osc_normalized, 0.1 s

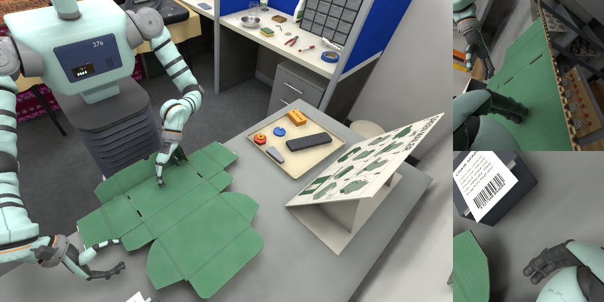R 675 -218 888, 19 94 -29, 48 -35 -80, 53, tips 13 6 104, 18 72 105, 3 72 105. L 506 18 834, 26 0 -97, -42 90 -11, 81, tips 13 9 102, 18 -89 104, 3 -89 105. Base. Camera 969 -150 1484, -49 44 -75, 65 76 3

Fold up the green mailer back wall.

[0.054, 0.012, -0.036, 0.100, 0.149, -0.071, -0.32, 0.000, 0.000, 0.000, 0.000, 0.000, 0.000, 0.000, 0.000, 0.000, 0.000, 0.000, 0.000, 0.000, 0.000, 0.000, -1.00, 0.000, 0.000, 0.000, 0.000, 0.000, 0.000, 0.000, 0.000, 0.000, 0.000, 0.000, 0.000]
